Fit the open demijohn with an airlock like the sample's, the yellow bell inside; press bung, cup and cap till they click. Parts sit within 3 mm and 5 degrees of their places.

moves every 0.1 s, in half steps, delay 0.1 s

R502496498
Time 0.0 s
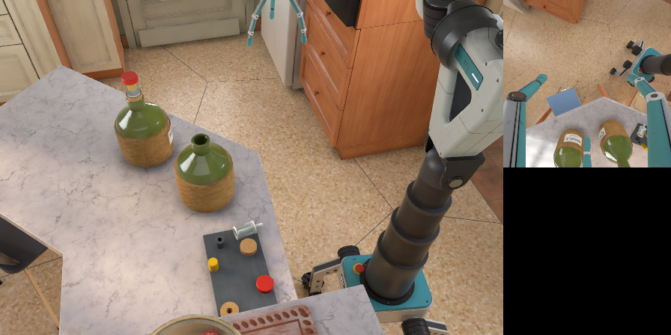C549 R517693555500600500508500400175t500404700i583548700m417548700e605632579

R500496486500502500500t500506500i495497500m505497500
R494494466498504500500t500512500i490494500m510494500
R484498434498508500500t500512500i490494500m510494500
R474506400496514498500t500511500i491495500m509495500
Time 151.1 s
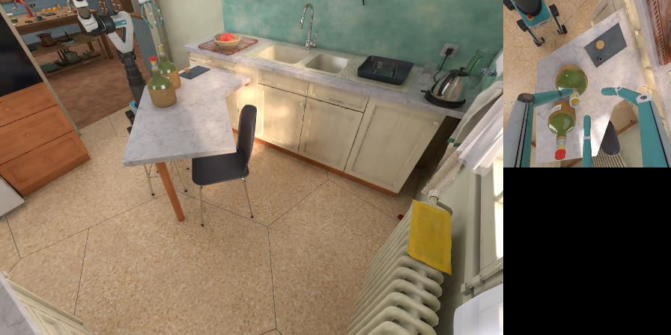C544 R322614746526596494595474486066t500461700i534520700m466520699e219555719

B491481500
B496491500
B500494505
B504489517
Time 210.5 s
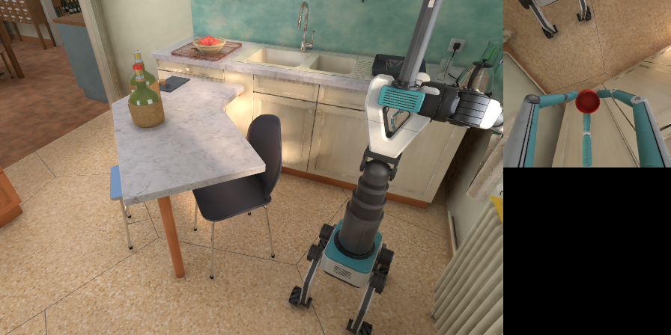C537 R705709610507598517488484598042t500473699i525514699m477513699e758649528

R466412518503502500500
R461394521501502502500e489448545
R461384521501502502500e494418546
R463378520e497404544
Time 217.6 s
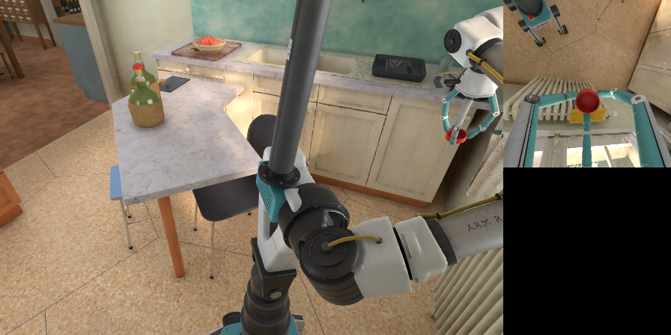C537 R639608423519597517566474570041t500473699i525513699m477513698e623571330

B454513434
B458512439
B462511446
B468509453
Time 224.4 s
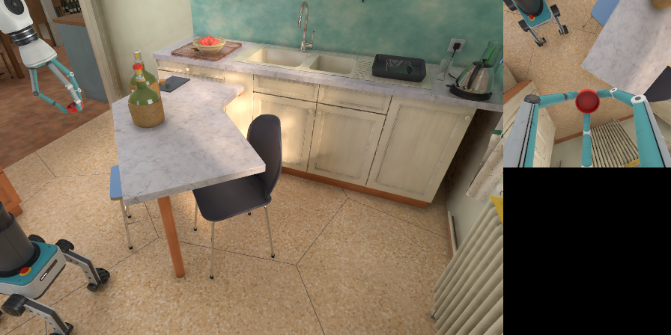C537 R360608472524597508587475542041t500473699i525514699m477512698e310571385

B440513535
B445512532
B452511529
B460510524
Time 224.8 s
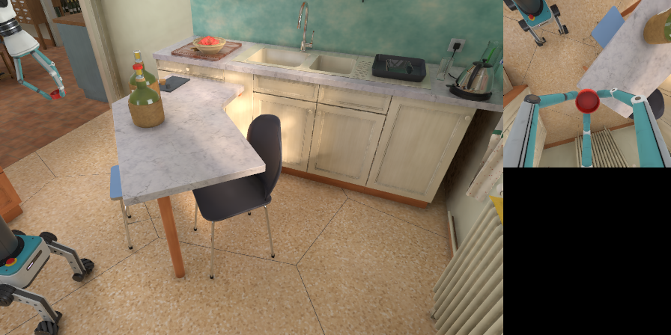C537 R335608495523597511582475551041t500473699i525514699m477512698e293571404

Rt499516496i481490494m519488494 B470507518
B480505512
B490502506
B498502502
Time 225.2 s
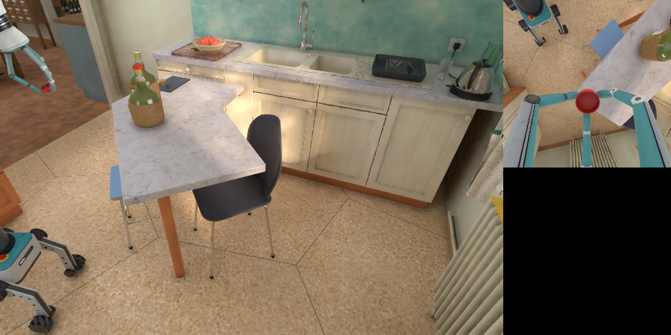C537 R323608505523597512580475555042t500474699i525514699m476512699e284571414

B501505500
B501511499
B500517499
B500522500
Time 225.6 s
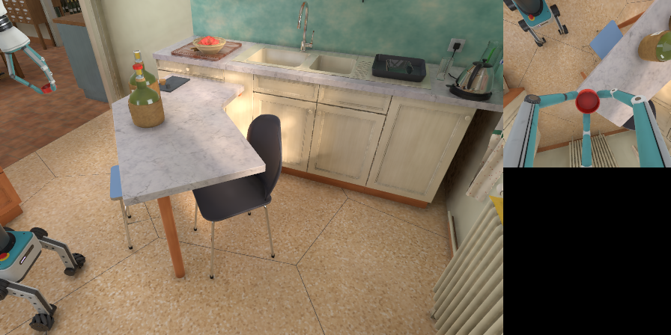C537 R323608506522597513580474555042t500474699i524514699m476512699e284571416

B500527500
B500531500
Rt499515496i482488494m521488493 B500535500
B500539500
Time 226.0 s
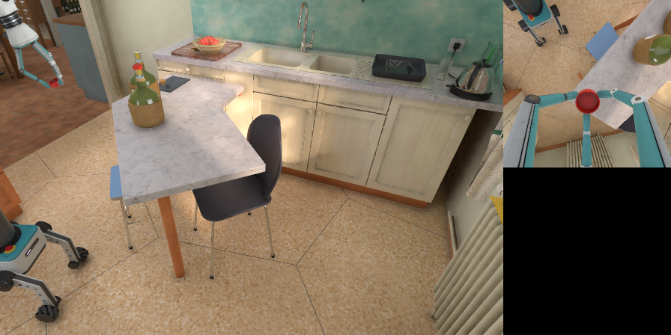C537 R323608520523597512580475555042t500474699i525514699m476512699e284571429

B500543500
B500548500
B500552500
B500556499
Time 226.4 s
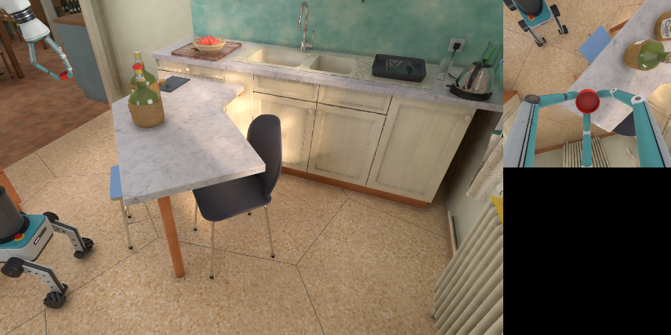C537 R324608539523597512580474555042t500474699i525514699m477513698e284571447

B500559499
B500562500
B500564500
B501567500
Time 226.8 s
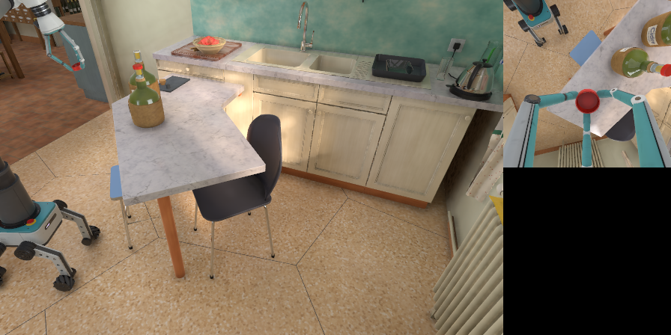C537 R324608566523597512580475555042t500474699i525514699m477513698e284571472

B501569500
B500571499
B500573499
B500574500
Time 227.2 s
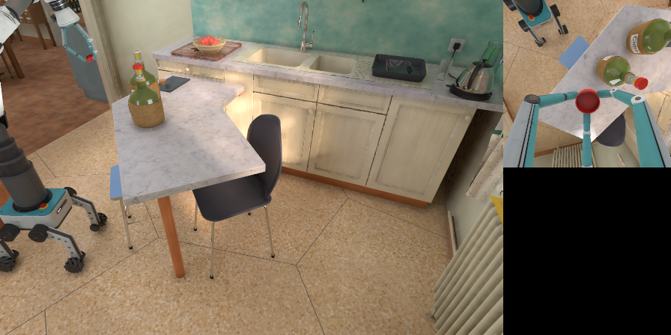C537 R325608596523597512580475555042t500474699i525514699m477513698e285571502

B500574500
B500575500
B500575500
B500575499
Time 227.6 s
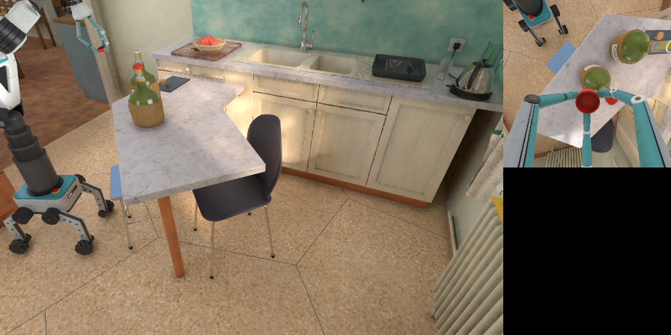C537 R325608628523597512580475555042t500474699i525514699m477513698e285571534

B500574499
B500573500
B500572500
B501570500
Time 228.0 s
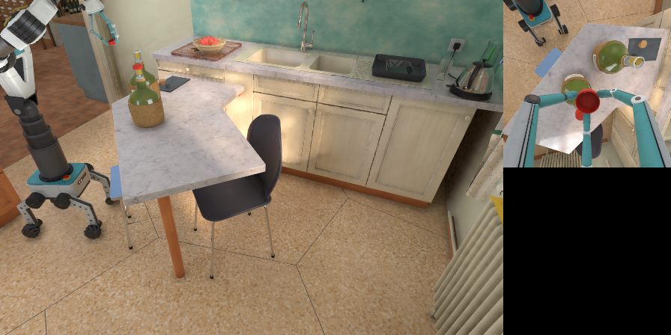C537 R325608660523597512580475555042t500474699i525514699m477513698e285571566

B501568499
B500566499
B500564500
B500560500
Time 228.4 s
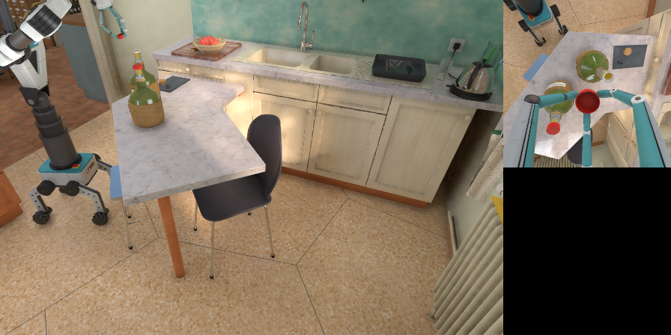C537 R326608689523597512580475554042t500474699i525514699m477513698e286571595

B500557500
B500554500
B500550500
B500546500
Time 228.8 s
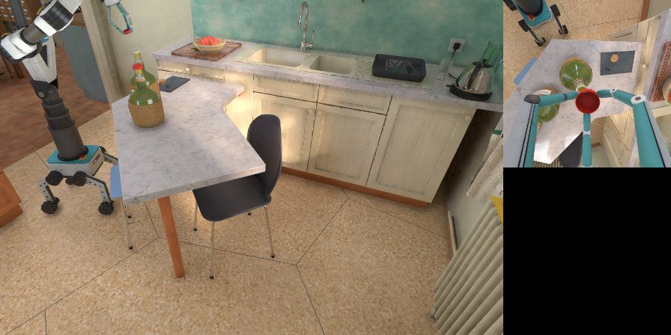C537 R326608714523597512580475554042t500474699i525514699m477513698e286571620

B500541500
B500537499
B500533499
B500528500
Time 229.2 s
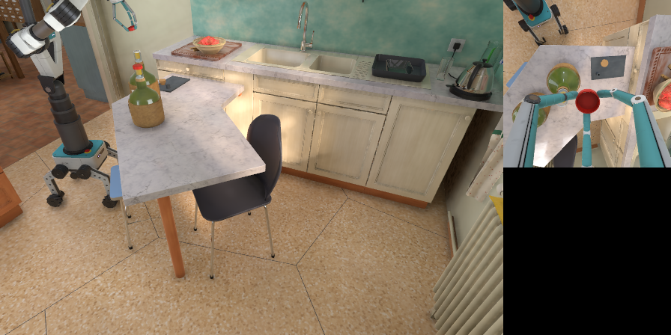C537 R327608731523597512580475554042t500474699i525514699m477513698e286571638

B500523500
B500518500
B500514500
B500508500
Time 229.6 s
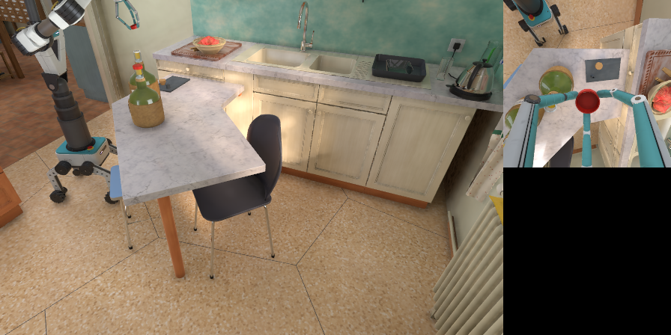C537 R327608741523597512580475554042t500474699i525514699m477513698e287571649

B500503500
hold
hold
B499502497
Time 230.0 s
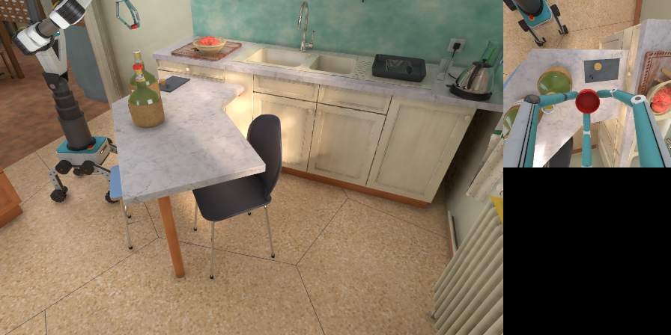C537 R327608742523597512580475554042t500474699i525514699m477513698e287571651

B498509487
B496519472
B494528458
B492535447
